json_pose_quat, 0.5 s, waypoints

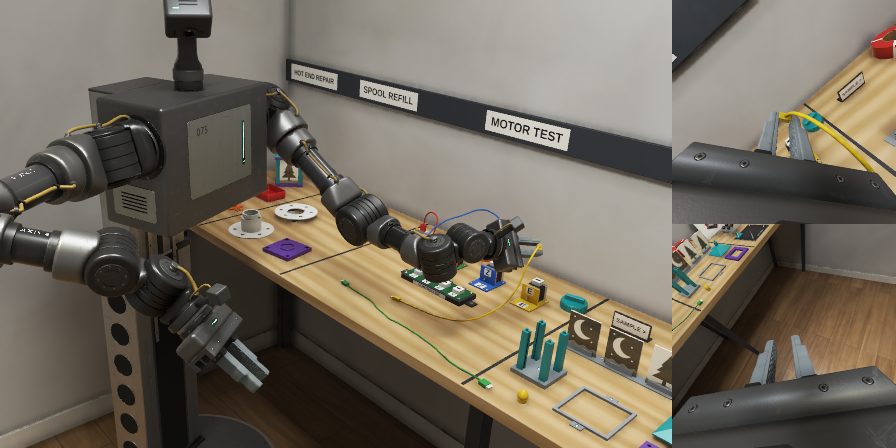R 508 -406 994, 74 20 -64, 26 -97 0, 22. L 755 357 985, 55 80 -23, 44 -51 -74, 16. Base. Camera 1020 -1119 1615, -44 81 -38, 87 48 3
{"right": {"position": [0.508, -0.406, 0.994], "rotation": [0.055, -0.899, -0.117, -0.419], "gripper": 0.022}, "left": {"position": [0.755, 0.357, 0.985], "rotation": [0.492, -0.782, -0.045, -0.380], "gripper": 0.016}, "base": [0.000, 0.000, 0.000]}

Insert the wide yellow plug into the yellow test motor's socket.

{"right": {"position": [0.508, -0.406, 0.995]}, "left": {"position": [0.749, 0.393, 0.952], "rotation": [0.368, -0.812, -0.288, -0.350], "gripper": 0.000}, "base": [0.000, 0.000, -0.001]}
